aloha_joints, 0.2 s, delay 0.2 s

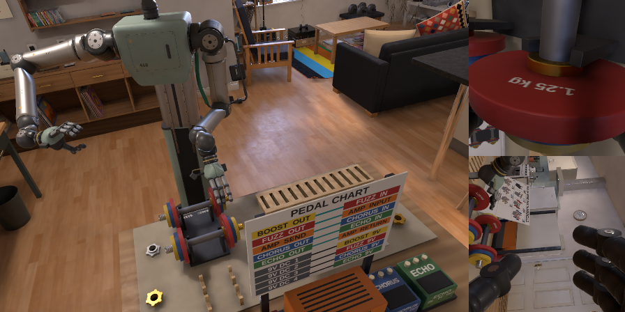R joints 36 85 -75 103 17 65 66, 440 -276 370, 18 98 4, -1 -4 100, 45, tips 0 -32 145, 23 31 146, 0 31 146, -23 31 147. L joints -7 3 -18 108 48 -60 -11, 527 243 103, 57 21 -79, -74 -27 -61, 84, tips 0 54 145, 23 -78 145, 0 -47 147, -23 -78 145. Torso joints 922. Base. Camera 1453 372 980, -81 -5 -59, -1 100 -8
[-0.127, 0.050, -0.308, 1.886, 0.829, -1.050, -0.198, 0.67, 0.000, 0.054, 0.145, 0.023, -0.078, 0.145, 0.000, -0.047, 0.147, -0.023, -0.078, 0.145, 0.624, 1.490, -1.313, 1.796, 0.299, 1.131, 1.150, 0.36, 0.000, -0.032, 0.145, 0.023, 0.031, 0.146, 0.000, 0.031, 0.146, -0.023, 0.031, 0.147, 0.922, 0.000, 0.000, 0.000]

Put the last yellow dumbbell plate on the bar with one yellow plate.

[-0.131, 0.050, -0.306, 1.892, 0.828, -1.056, -0.197, 0.88, 0.000, 0.068, 0.145, 0.023, -0.097, 0.133, 0.000, -0.059, 0.147, -0.023, -0.098, 0.133, 0.626, 1.490, -1.313, 1.803, 0.293, 1.123, 1.144, 0.36, 0.000, -0.032, 0.145, 0.023, 0.031, 0.146, 0.000, 0.031, 0.146, -0.023, 0.031, 0.147, 0.922, 0.000, 0.000, 0.000]
